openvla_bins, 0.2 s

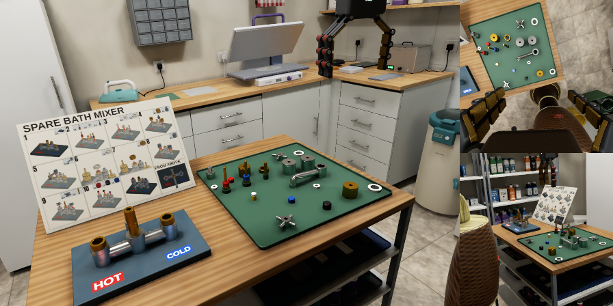R 288 -185 682, 8 90 42, 97 -16 17, 132. Base. Camera 486, -7 -90 -42

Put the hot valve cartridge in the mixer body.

127 128 128 128 128 128 255 146 141 150
